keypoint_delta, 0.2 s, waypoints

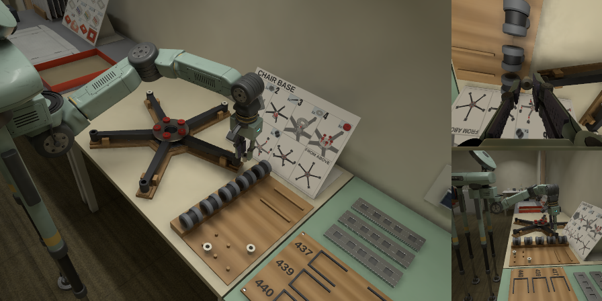R 101 695 791, 7 99 9, -80 1 60, 22. Base. Camera 828, 4 66 75, 100 -6 0

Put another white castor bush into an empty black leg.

R479518561500498507507498502 B500500500
